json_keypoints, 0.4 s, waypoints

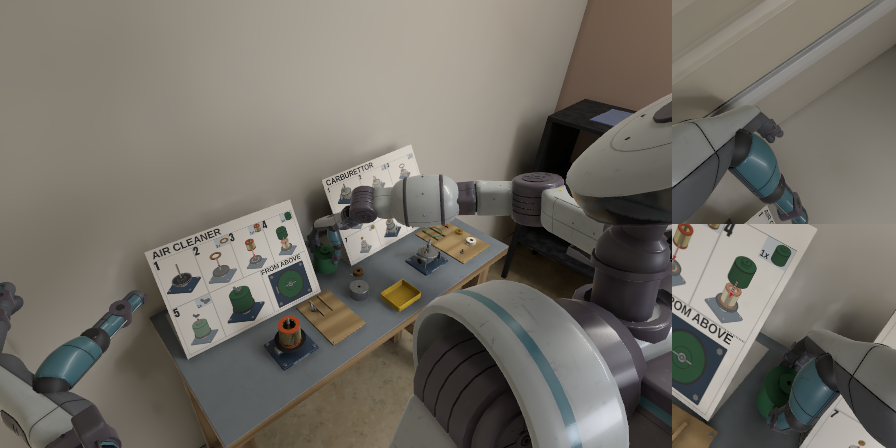R 823 124 65, -5 13 -99, 92 39 0, 70, tips 22 12 153, 34 103 154, 9 103 154. L 274 626 562, 95 -31 6, -30 -95 -11, 119, tips 21 13 152, 30 -130 154, 6 -130 154. Base. Camera -160 453 914, 76 -29 -58, -36 -93 -1
{"right": {"points": [829.1, 108.2, 183.6, 781.4, 106.1, 64.6, 864.5, 141.1, 64.9], "thumb": [21.6, 12.4, 153.1], "index": [33.6, 102.6, 154.5], "middle": [8.6, 103.4, 154.1]}, "left": {"points": [160.1, 662.6, 555.3, 253.3, 559.9, 554.9, 294.9, 691.7, 569.5], "thumb": [21.4, 13.5, 151.9], "index": [29.9, -129.6, 153.6], "middle": [5.8, -130.1, 154.5]}, "base": [0.0, 0.0, 0.000]}

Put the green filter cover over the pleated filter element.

{"right": {"points": [711.6, 132.2, 280.3, 670.3, 136.4, 161.6, 741.8, 159.9, 161.5], "thumb": [22.4, 23.5, 152.7], "index": [33.2, 96.2, 154.1], "middle": [8.9, 97.8, 153.6]}, "left": {"points": [159.6, 662.1, 555.6, 252.8, 559.4, 555.1, 294.4, 691.3, 569.8]}, "base": [0.0, 0.1, 0.000]}
